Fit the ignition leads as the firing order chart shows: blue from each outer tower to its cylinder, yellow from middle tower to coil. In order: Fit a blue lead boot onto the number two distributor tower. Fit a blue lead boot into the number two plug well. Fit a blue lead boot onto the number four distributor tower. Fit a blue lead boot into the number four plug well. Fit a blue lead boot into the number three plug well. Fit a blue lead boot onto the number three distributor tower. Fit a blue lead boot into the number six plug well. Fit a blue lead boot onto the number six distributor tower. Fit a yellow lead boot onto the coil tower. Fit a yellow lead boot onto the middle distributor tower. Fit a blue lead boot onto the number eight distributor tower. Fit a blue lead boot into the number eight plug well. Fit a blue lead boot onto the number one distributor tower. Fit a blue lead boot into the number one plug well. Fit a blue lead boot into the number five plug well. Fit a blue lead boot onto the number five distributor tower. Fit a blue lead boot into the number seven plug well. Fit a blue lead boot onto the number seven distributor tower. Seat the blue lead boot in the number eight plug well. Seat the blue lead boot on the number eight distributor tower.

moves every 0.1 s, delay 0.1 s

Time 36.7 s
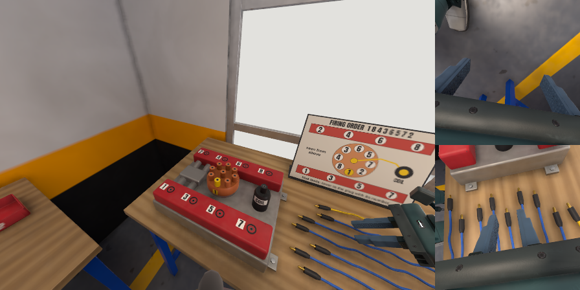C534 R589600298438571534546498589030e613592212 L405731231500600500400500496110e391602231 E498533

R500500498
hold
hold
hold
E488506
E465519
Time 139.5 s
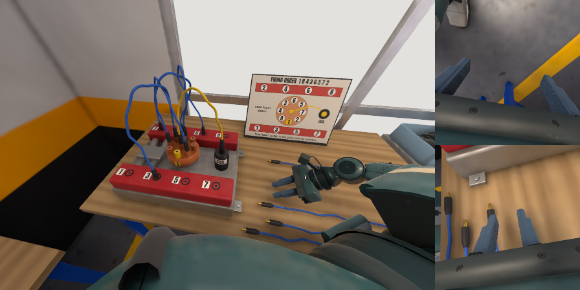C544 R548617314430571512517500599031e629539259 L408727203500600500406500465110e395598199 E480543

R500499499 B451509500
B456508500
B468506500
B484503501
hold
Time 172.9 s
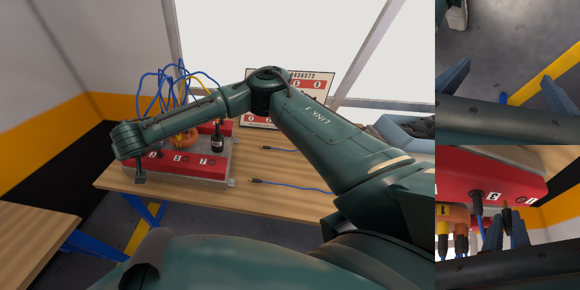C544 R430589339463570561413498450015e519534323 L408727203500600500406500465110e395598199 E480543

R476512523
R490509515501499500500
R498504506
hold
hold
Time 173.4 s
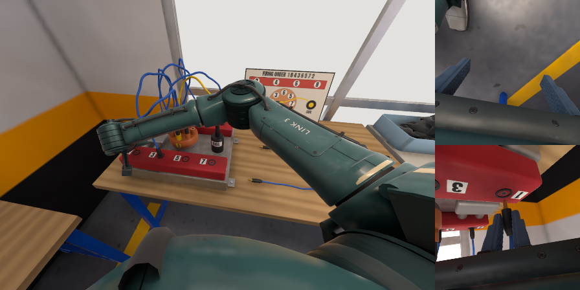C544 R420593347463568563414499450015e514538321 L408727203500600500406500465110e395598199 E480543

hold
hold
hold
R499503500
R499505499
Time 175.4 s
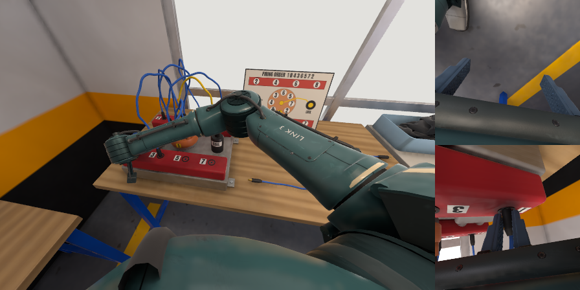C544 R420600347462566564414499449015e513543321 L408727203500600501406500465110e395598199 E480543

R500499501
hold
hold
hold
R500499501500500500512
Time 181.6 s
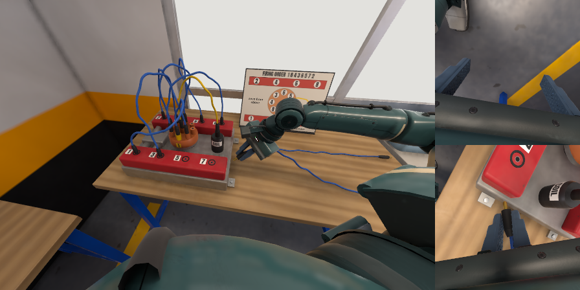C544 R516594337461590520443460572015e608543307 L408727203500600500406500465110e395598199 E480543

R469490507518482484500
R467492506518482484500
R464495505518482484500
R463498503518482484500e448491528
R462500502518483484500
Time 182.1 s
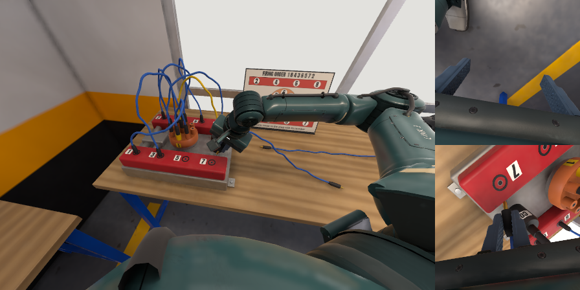C544 R500590340476589538415462536015e588542322 L408727203500600500406500465110e395598199 E480543

R459502500518483484500
R458506498518483483500
R458507497517483483500e438493508
R462508497516485485500
R469508497513487488500
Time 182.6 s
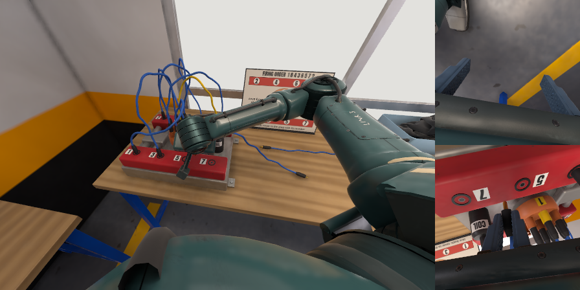C544 R478592340487577562401487495015e555538331 L408727203500600500406500465110e395598199 E480543

R482506498507492493500
hold
R500500499500500500500
hold
hold
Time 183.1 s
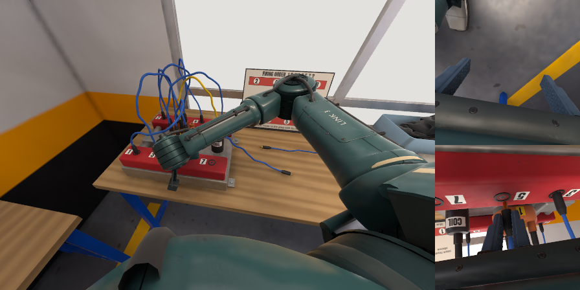C544 R469594339487571570402500482015e543538330 L408727203500600500406500465110e395598199 E480543

hold
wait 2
R501501500
R502502500
R502503500
R501505500
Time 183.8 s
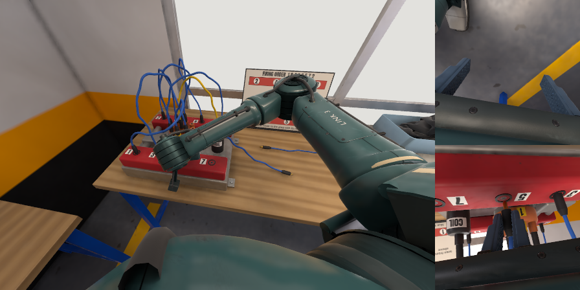C544 R469594339487571570402499483015e544538330 L408727203500600500406500465110e395598199 E480543

R500508500
R500509500
R500506500
hold
hold
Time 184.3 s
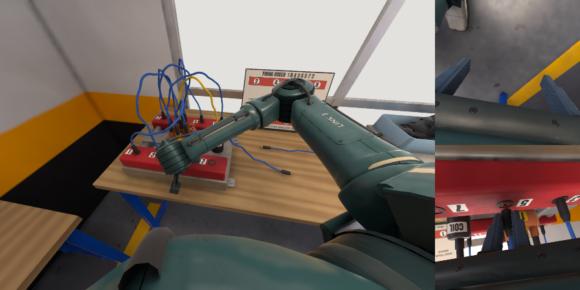C544 R469597339487570570402499483015e543540330 L408727203500600500406500465110e395598199 E480543

R500509500
R500515499
R501515499e496505499
R501517499
hold
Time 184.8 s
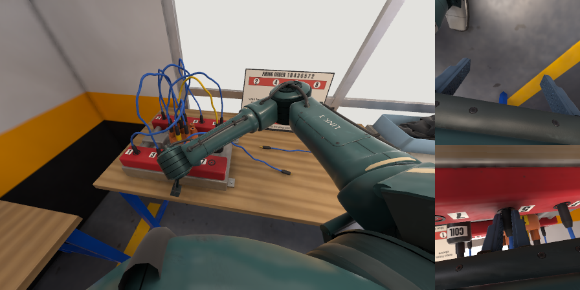C544 R469600339487569571402499483015e542541331 L408727203500600501406500465110e395598199 E480543

hold
R500506500
R500500500
R500499500
hold
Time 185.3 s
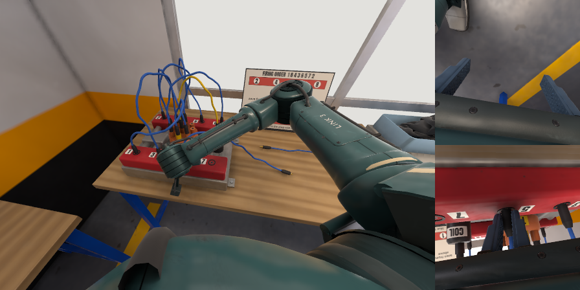C544 R469600339487570570402499482015e543541330 L408727203500600500406500465110e395598198 E480543

hold
hold
hold
hold
R500499500500500500513
hold
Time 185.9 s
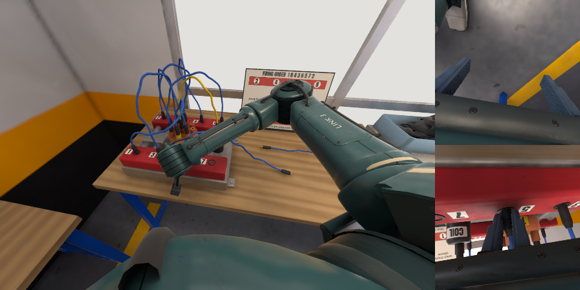C544 R469600339487571570402499482015e543541330 L408727203500600500406500465110e395598198 E480543

hold
hold
R501495495
R503484484
R510477479498497498500
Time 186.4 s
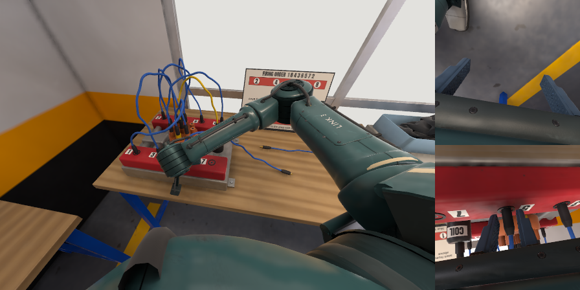C544 R470599338487571570402499482028e543540330 L408727203500600500406500465110e395598198 E480543

R525480487492489493500e532479501
R541488498487483489500e557480499
R552495506484480487500e574484493
R557503509484478486503
R560508508485478486500
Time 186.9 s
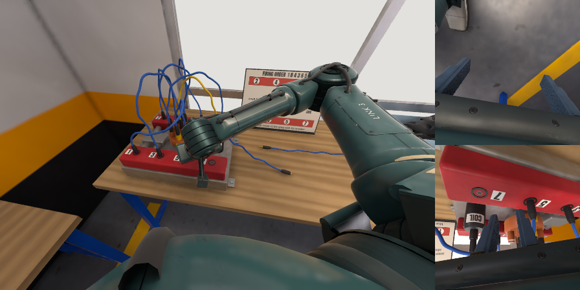C544 R490591334485585550411510456028e573531327 L408727203500600500406500465110e395598199 E480543

R560511506485478485500
R559515503485478484500
R558517502486478484500e539502477
R558518502487478483500e530502480
R559519502487479482500e524506483
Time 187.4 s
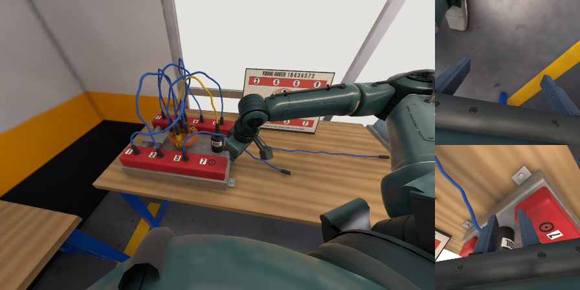C544 R522598337497598520441515421031e599533315 L408727203500600500406500465110e395598198 E480543

R559521502487479482500e518506486
R560522504487479481500e512505490
R559521507488480480500e507504494
R556519509489481480500
R547514509490484482500
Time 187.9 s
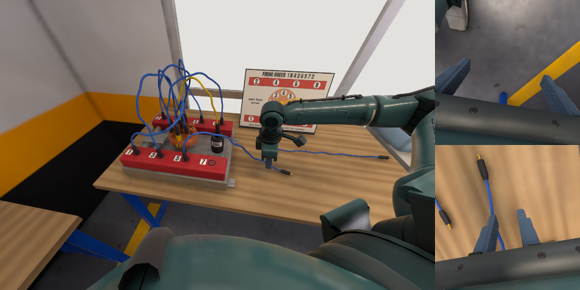C544 R555610339528596501480506402031e606536309 L408727203500600500406500465110e395598199 E480543

R534510507493489487500
R517505504497494493500
hold
R499499501500500499500
hold
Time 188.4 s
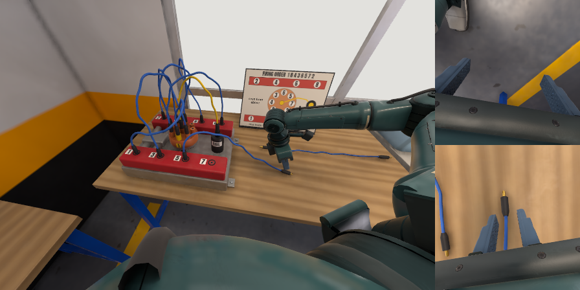C544 R567613342543590497495499400031e605537309 L408727203500600500406500465110e395598199 E480543

hold
R506512502501503498495
R512523503501506496500
R514527503500506496500
R512525502500504497500
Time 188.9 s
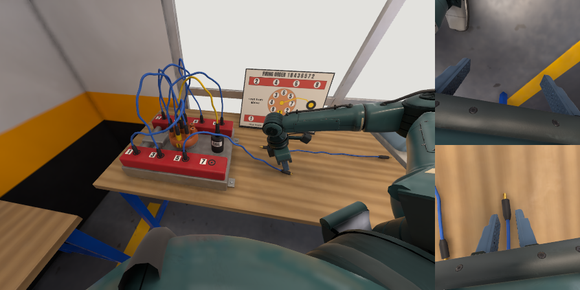C544 R570619343546589495489500401026e604540311 L408727203500600500406500465110e395598199 E480543

R510520500e497504503
R507515500500500500475
R504508500500500500500
hold
R501502499
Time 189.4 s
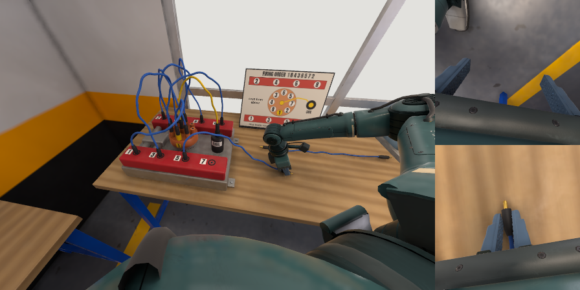C544 R573627343548588494487500401015e603541312 L408727203500600500406500465110e395598199 E480543

hold
hold
R496487501
R490472504501500501500
R477464514505502504500
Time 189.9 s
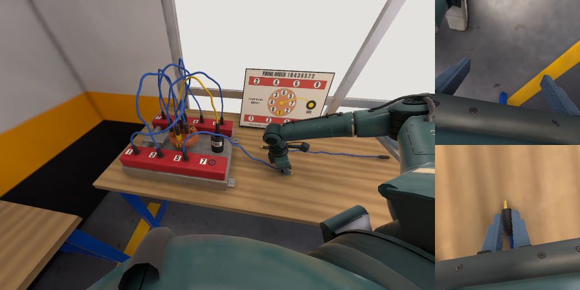C544 R572623343548588494487501401015e603539311 L408727203500600500406500465110e395598198 E480543

R465464524510503507500
R459468533516503511500
R459472538520503515500e494489504
R461474539522502518500e499491500
R463474539523500519500e503494497
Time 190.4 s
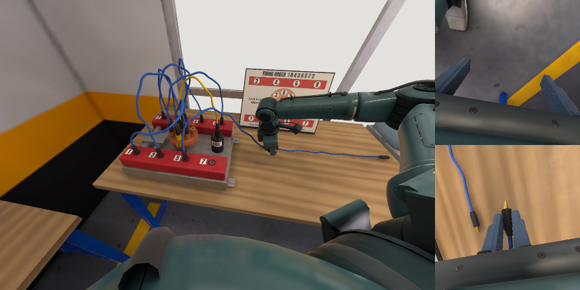C544 R553606359530594516479523405015e600534314 L408727203500600500406500465110e395598199 E480543

R466475538522497520500
R468474536520495521500
R468474532516491522500
R466474526512487522500
R461476519506484523500
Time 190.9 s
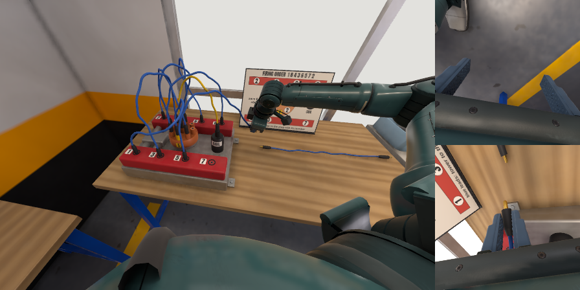C544 R533592378489587549474545415015e603534311 L408727203500600500406500465110e395598199 E480543

R455479512499482523500
R448483506493482521500
R443486501489483519500e473501521
R440489498486485517500
R439491495484487514500
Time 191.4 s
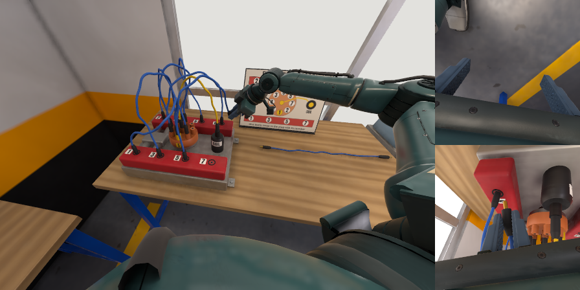C544 R509582382447578533485530406015e597535316 L408727203500600500406500465110e395598198 E480543

R439495494483489512500
R441497494484491511500
R451500495490495507500e459507515
R465503497
R481501498
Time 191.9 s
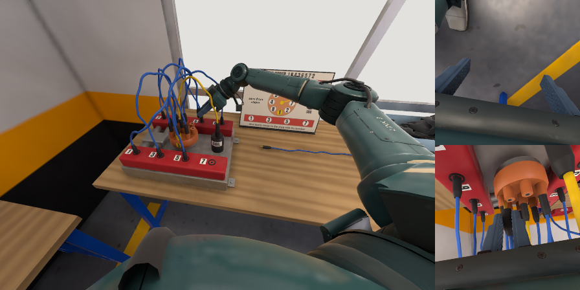C544 R476580379428569500501500400015e570541329 L408727203500600500406500465110e395598198 E480543

R494501499500500500500
hold
hold
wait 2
R498502499
R495504498
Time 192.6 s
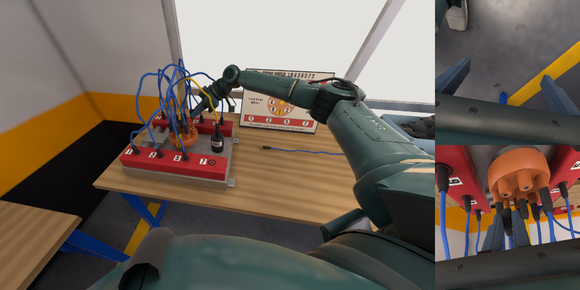C544 R472580378428569500501500400015e569541329 L408727203500600500406500465110e395598199 E480543

R496504498
R499503499
R500504499
R500505500
R500507500
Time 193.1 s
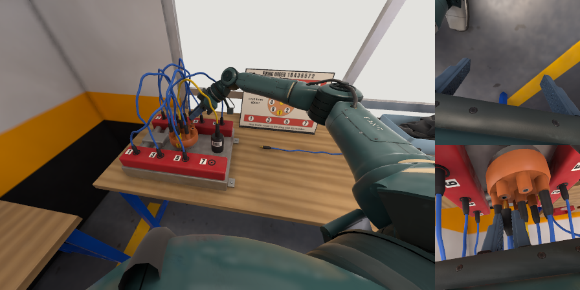C544 R471582378428569500501500400015e568542329 L408727203500600500406500465110e395598199 E480543

R500508500
R500506500
hold
hold
R500509500
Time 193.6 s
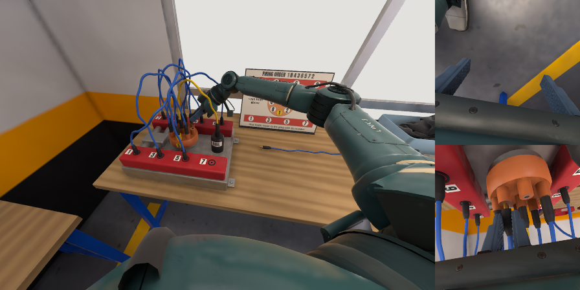C544 R471585378428569500501500400015e568544329 L408727203500600500406500465110e395598199 E480543

R500515500
R501518500
R501518500
R501518500
R501513500
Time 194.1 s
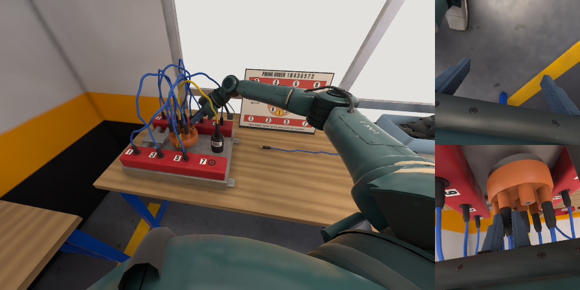C544 R471588378426568500501501400015e569546329 L408727203500600501406500465110e395598199 E480543

R500507500
R499501500e498493501
R499499500
hold
hold
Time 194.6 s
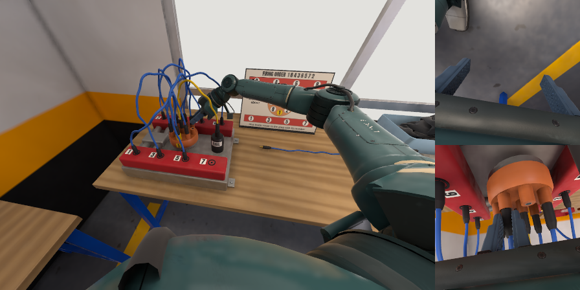C544 R471587378428569499501500400015e568544329 L408727203500600500406500465110e395598199 E480543

R500499500500501500512
hold
hold
hold
R506494500
